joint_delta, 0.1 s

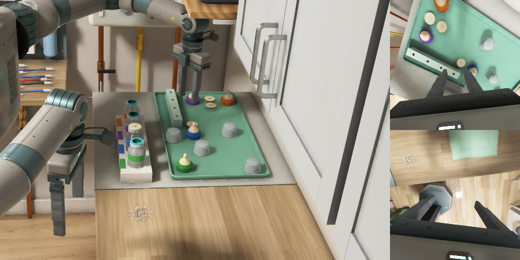R joints 94 63 -81 144 101 -96 82, 375 -281 183, 0 0 -100, 0 -100 0, 128. L joints 88 70 -90 103 -90 88 -96, 549 478 110, -1 -1 -100, 79 -62 0, 49. Torso joints 770. Base. Camera 715 -1343 1052, -6 86 -51, 99 12 8

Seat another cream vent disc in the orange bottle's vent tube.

L484487498367489483455500 B500500500
